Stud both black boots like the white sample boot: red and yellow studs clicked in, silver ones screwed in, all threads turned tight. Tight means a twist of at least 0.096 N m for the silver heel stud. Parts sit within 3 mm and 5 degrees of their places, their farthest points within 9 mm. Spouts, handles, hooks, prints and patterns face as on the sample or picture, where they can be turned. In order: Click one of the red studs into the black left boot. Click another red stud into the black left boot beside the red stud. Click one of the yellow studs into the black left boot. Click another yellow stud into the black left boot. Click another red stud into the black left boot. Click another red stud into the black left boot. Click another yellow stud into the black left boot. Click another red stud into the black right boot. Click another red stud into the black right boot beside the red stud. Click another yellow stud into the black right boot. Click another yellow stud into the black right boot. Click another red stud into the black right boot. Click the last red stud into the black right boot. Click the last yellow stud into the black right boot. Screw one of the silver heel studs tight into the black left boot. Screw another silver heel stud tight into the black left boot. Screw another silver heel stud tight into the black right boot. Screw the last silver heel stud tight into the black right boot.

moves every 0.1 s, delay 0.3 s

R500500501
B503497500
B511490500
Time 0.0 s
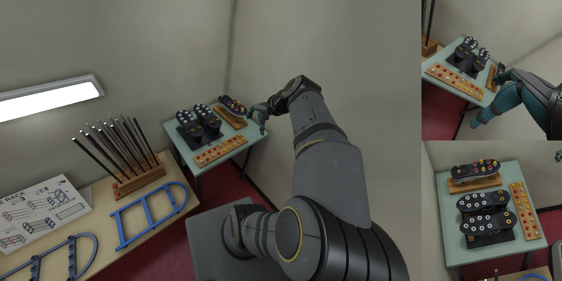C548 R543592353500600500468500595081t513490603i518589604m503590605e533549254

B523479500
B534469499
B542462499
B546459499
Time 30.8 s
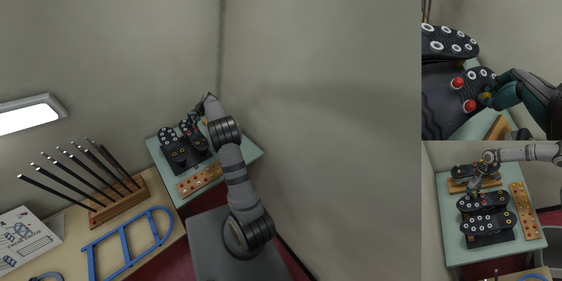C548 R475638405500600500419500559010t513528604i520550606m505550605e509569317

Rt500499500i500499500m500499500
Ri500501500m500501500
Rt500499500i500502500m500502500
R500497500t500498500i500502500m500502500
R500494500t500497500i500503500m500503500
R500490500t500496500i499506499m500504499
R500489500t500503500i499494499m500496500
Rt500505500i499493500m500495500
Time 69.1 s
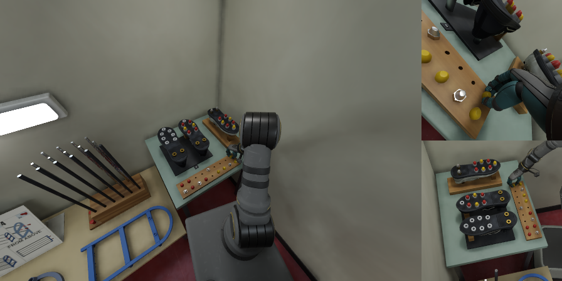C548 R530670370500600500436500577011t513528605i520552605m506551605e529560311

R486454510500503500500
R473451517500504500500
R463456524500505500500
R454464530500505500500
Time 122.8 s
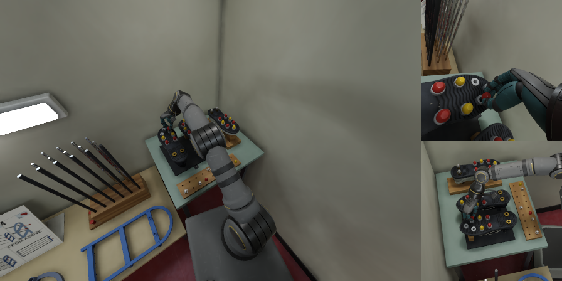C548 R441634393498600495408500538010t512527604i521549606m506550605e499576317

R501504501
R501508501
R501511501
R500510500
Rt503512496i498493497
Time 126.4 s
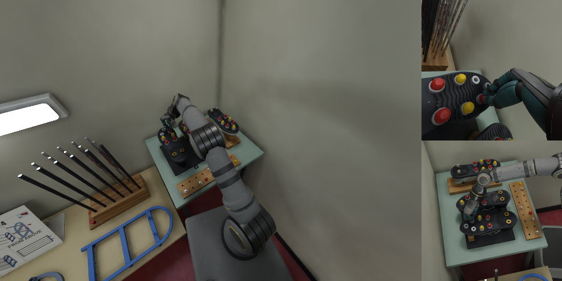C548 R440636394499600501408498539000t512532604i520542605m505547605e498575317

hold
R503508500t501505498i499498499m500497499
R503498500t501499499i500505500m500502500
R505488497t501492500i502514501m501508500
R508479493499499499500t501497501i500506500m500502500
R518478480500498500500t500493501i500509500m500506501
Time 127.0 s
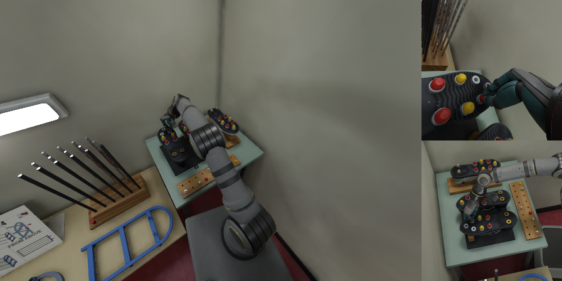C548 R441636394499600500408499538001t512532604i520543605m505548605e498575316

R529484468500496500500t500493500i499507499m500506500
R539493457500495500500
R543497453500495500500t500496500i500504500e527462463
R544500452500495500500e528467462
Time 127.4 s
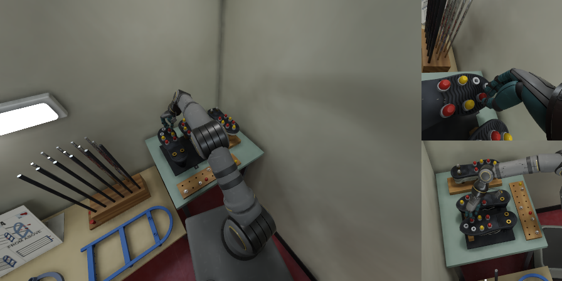C548 R446630388500600500407500537017t513525604i520554605m505554605e502567311

R544501452499495500500
R544504452499494499500
R543508452499494499500
R542514454499494499500
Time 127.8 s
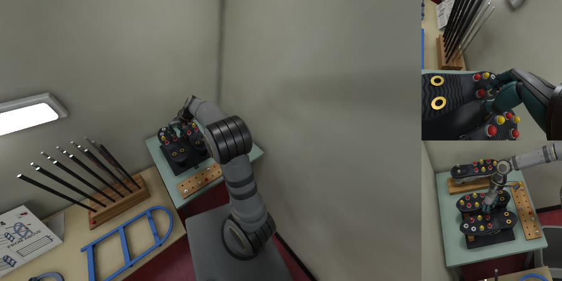C548 R461629372499600501405499531025t513520604i520558605m505558605e512554298

R541520455499495500500
R539527457499495500500
R538532459499495500500
R536537461499494499500
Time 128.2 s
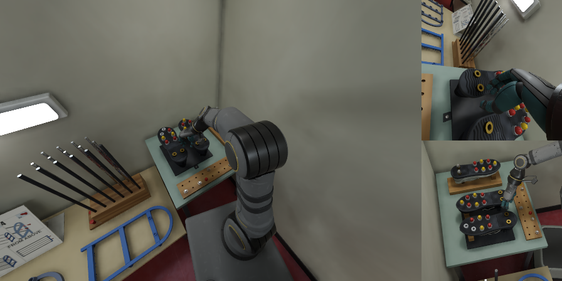C548 R474632357500600501403500525025t513520604i520558605m505558605e520549289

R534540464499494499500
R529545468499495499500
R524547474500495500500
R516545483500496500500
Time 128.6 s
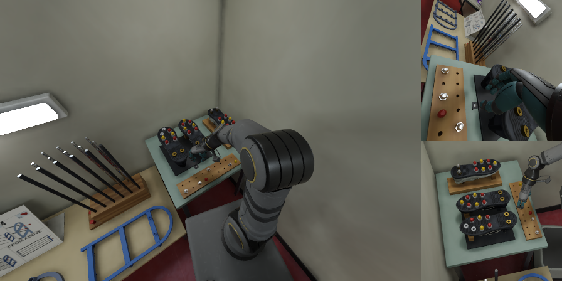C548 R488645341500600500402500518025t513520604i520558605m505558605e526547282

R509537492
R503524498
R501511500
hold
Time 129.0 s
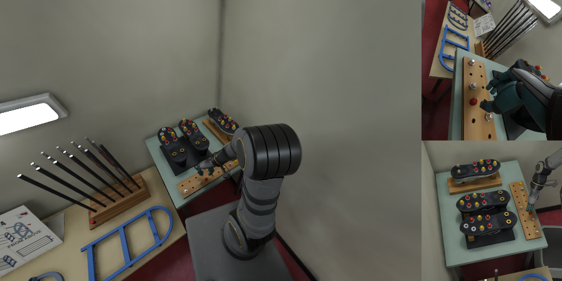C548 R495661334500600500401500513025t513520604i520558605m505558605e523549290

hold
hold
hold
hold
R499500501
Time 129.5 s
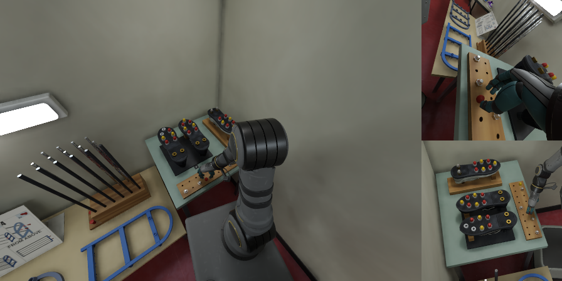C548 R495664334500600500401500513025t513520604i520558605m505558605e522550293

hold
hold
R500499501
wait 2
R501507501
R501514501
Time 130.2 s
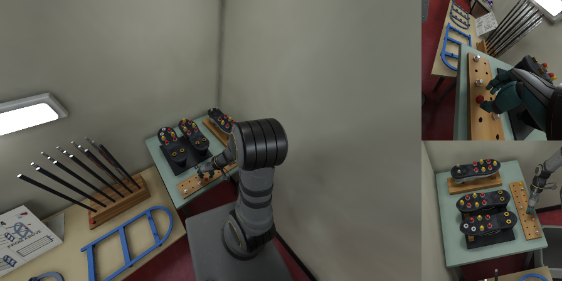C548 R495663334500600500401500513025t513520604i520558605m505558605e522550293

R501518501
R501517501t500503500i500497500m500498500
R501511500t500506500i500495500m500496500
R500506500i500495500m500496500
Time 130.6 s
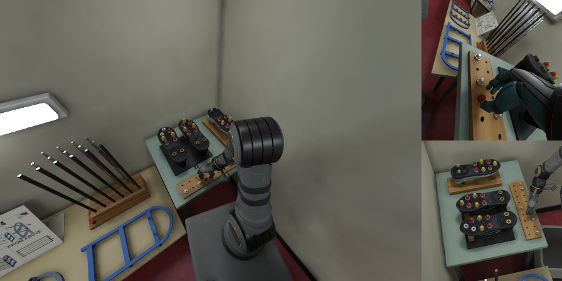C548 R495667334500600500401500513025t513520604i520558605m505558605e521552296

Rt500505500i500494500m500496500
R500500501500499500500t500504500i500494500m500496500
Rt500504500i500494500m500496500
R501500501500500500500t500499500i500500499m500495500
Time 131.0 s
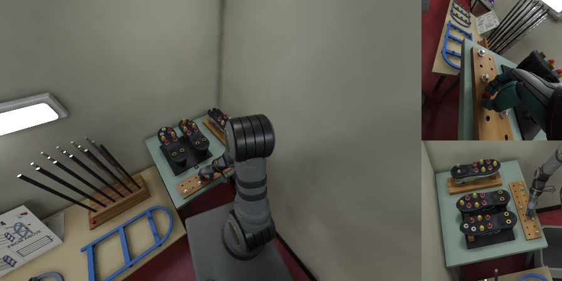C548 R495670334500600500401500513015t513526604i520553606m505554605e520553299

Rt500503499i499497499m500499500
Rt501508498i499495499m500498499
Rt501513496i499493498m500497498
Rt501510497i499494498
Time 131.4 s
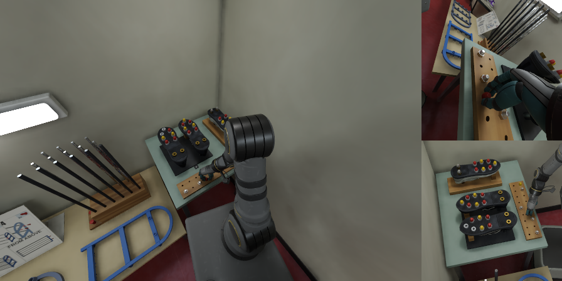C548 R495670334500600500401500513012t512526605i520551605m505551606e520553299

hold
R500498500
R500490500
R500480500
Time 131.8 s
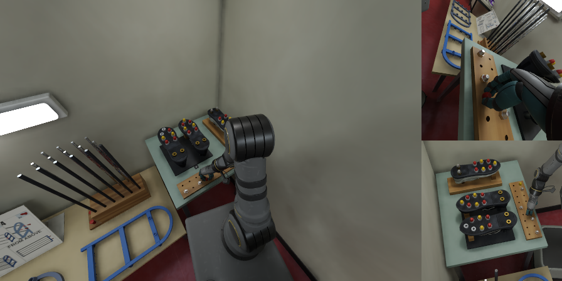C548 R495670334500600500401500513010t512527604i521550606m506551605e520553299

R498465502500501500500
R496454504500502500500
R489446509500503500500
R483445515499503500500
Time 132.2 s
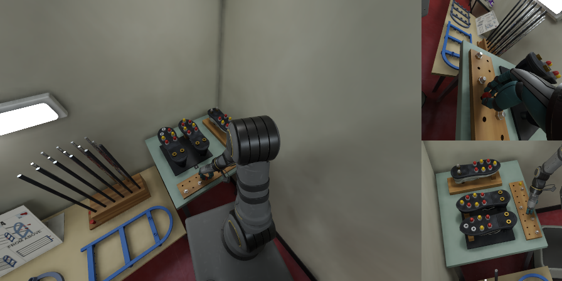C548 R495664334500600500401500513010t512527604i521550606m506551605e522551293

R474449523499503500500t502510497
R467456529499504500500
R461463533500504500500
R458468536500504500500
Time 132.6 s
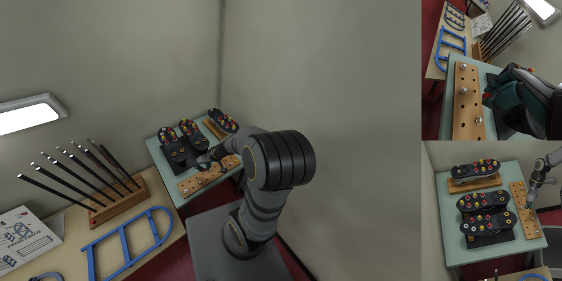C548 R489646339500600500401500517010t512527604i521550606m506551605e527547280

R456474538500504501500t502511497i498493498m499495498
R454478539500504501500t502512496
R453484540500504501500
R452488541
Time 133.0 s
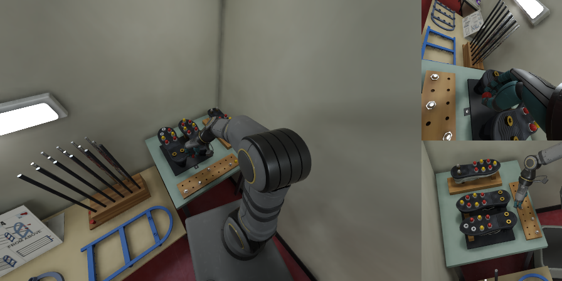C548 R475634351501600500402501521010t513528604i521550606m505551605e523548284

R452494542501503501500i499492497e467519532
R452497542501504501500
R451500542501504500500
R451500541500504500500
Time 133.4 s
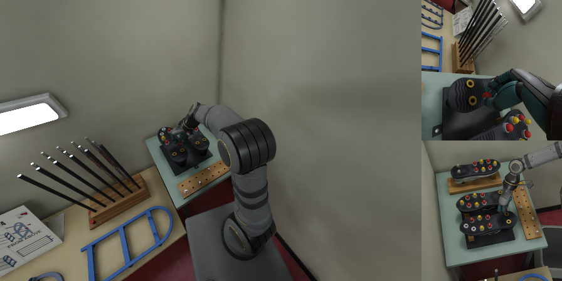C548 R459629365500600499403501525010t513528604i520550606m505551605e514553295

R453502541501504500500
R456504539501504501500
R467511530
R478517520
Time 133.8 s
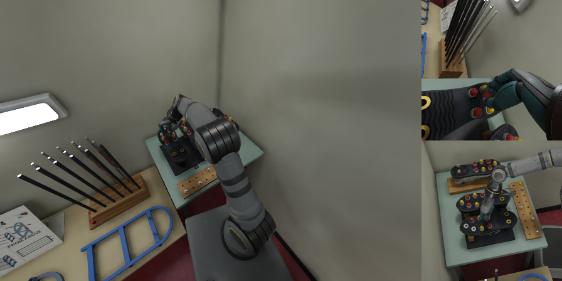C548 R441629378501600499404501529010t513528604i521550606m505551605e501564306

R491515510
R497509505
hold
hold
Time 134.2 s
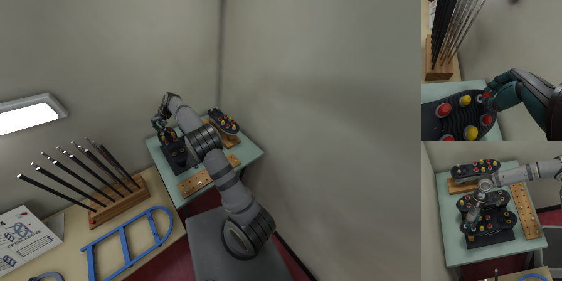C548 R432633386501600500405501531010t513528604i521550606m505551605e495575314

hold
R501499500
hold
hold
R502499499
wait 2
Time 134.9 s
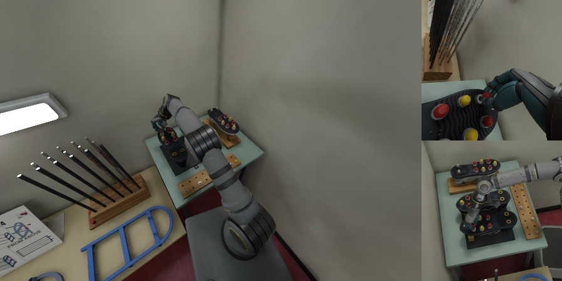C548 R431634387500600500405500531010t513528604i521550606m505551605e495575314

hold
hold
R500504501
R500509501
R500511500
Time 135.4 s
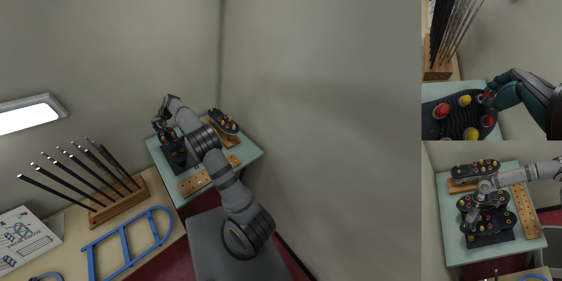C548 R432634387500600500405500531010t513528604i521550606m505551605e495575314

R501510500
hold
hold
hold
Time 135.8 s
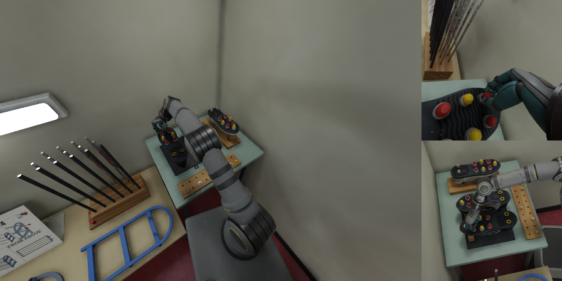C548 R432637387500600500405500531010t513528604i521550606m505551605e495575314

R501500500
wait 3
Rt500506499i499496499m500497499
Rt500499500i500499500m500499500
Ri500501500m500501500
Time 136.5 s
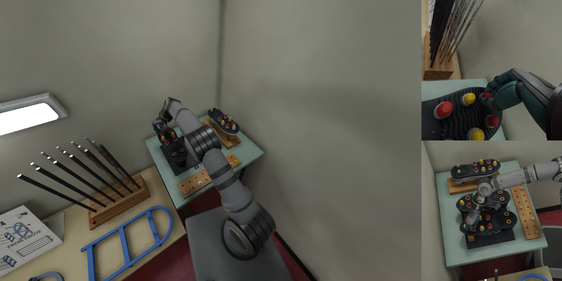C548 R432638387500600500405500531010t513528604i521550606m505551605e495576314

R501499500t500499500i500502500m500502500
R501497500t500499500i500503500m500503500
R501494501t500498500i500503500m500503500
R500490501t500496500i500504500m500504500
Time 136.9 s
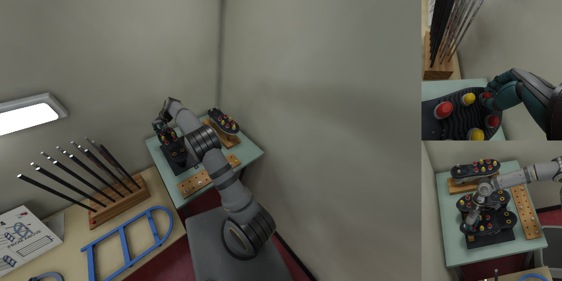C548 R432638387500600500405500531013t512526604i521551606m505552605e495576314

R501489501t501504500i499495499m501497500
Rt501506500i499493499m501495500
R501497500
R500500500t500505500i500495500m500495500
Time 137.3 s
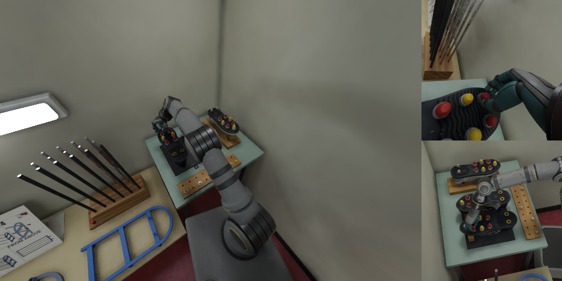C548 R432635387500600500405500531018t512524605i521554606m505555605e495575314

R500501500t500505500i500496500m500495500
R500502500i500496500m500495500
R501502500t500505500i500496500m500495500
R501505500t500504499i499499500m500498499
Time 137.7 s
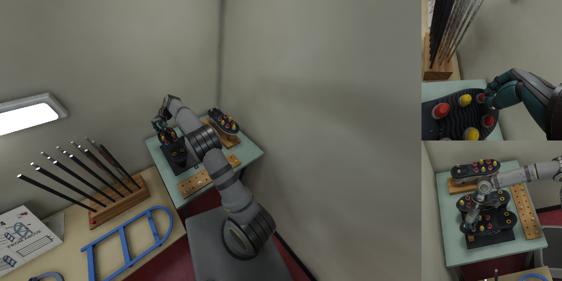C548 R432635387500600500405500531003t513531605i520546605m506548605e495575314

R501509500t500507497i499498499m499497498
R501513500
R501515500
R501517500
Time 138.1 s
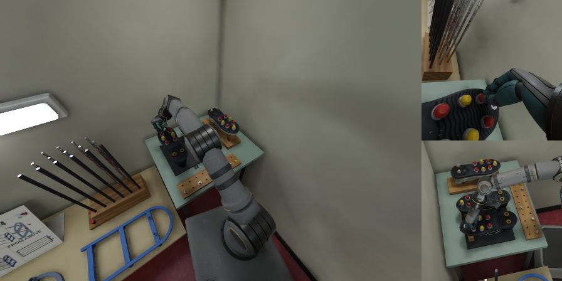C548 R431635387500600501405499531000t513533605i520543605m505547605e495575314

R501518500
hold
hold
R501508500t501505499
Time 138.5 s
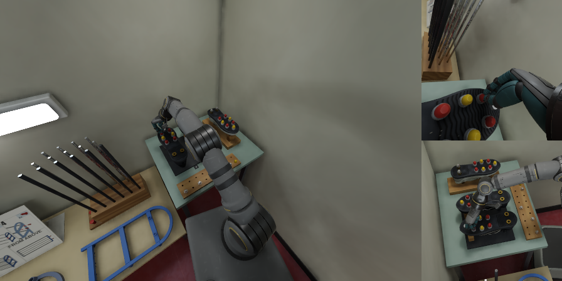C548 R431636388499600502405498532000t512534604i520544605m505547605e495575315

R502498500t501501500i500502500m501500500
R505488499498501499500t500493500i501508500m501505500
R511479498499504500500t500495501i500505500m501501500
R527478494500508500500t500490501i500509500m500507500
R544484490500511500500t500490500i499509500m500508500
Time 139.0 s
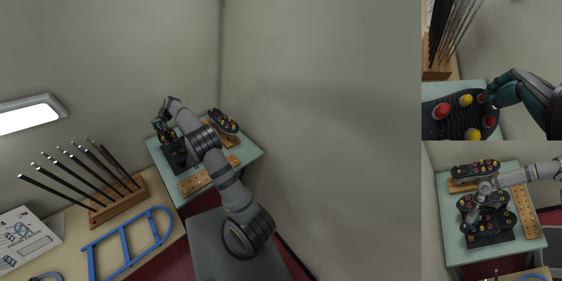C548 R432635387500600501405500531000t513534604i520545605m505548605e496575314

R558493486500513500500t500492500e524460470
R564497485499514500500t500495500
R565499484499514500500
R564500484499514499500
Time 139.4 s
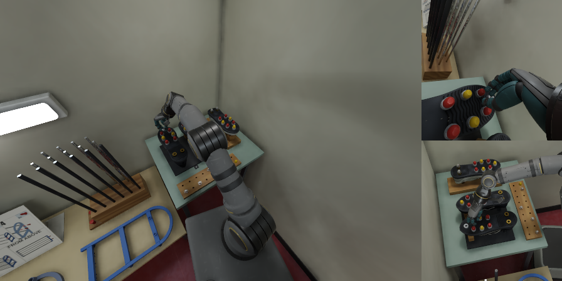C548 R441629385500600500409500540019t513524604i520555605m505556605e502564307

R565500484500513499500
R564500484500512499500
R565502485500512500500
R564505485499511500500
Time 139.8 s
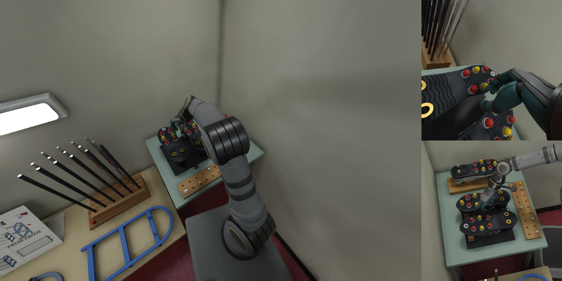C548 R464629379499600500417499555025t512521604i520558605m506558605e512554297

R563510485499510499500
R562515486499510499500
R559522486499509499500
R558527487499508500500
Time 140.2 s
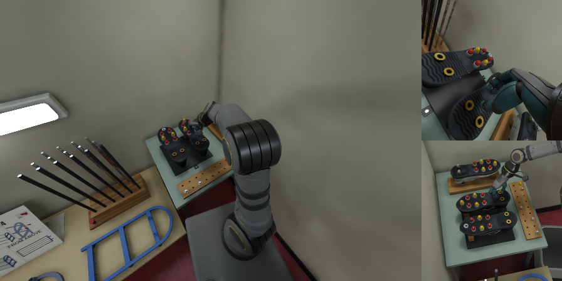C548 R486630374499600500425499567025t512521604i520558605m506558605e521549288

R556532487500507500500
R555534488500507500500
R554536487500506499500
R553536487500505499500
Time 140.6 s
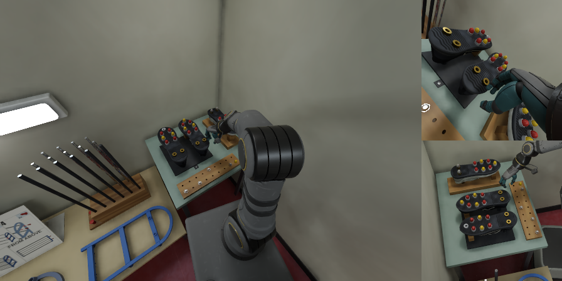C548 R507637369499600500433500574025t512521604i520558605m506558605e526548286

R551537487500504499500
R547536489500503500500
R534536493
R519533496e499514530
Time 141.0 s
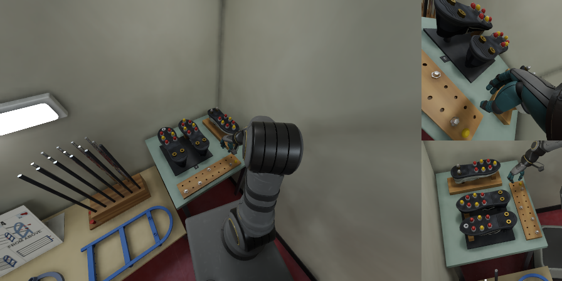C548 R525650364500600500438500579025t512521604i520558605m506558605e527550293

R506523499
hold
hold
hold
